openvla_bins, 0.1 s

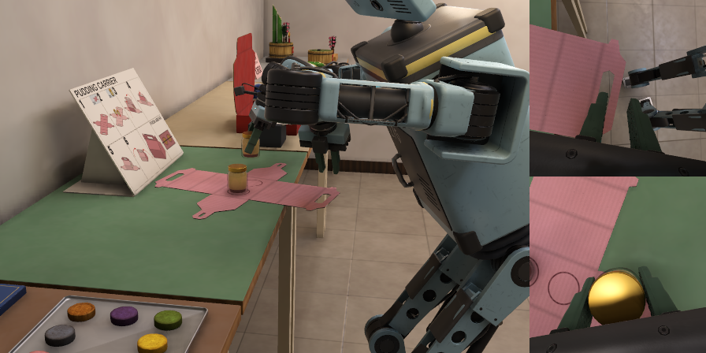R -47 -84 1782, -41 89 21, -15 -29 94, 50. L 156 -22 1545, 17 76 63, 91 11 -39, 25. Base. Camera 517, 0 -96 -29

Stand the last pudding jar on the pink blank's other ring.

129 135 109 127 113 124 97 128 128 128 128 128 128 58 128 128 128
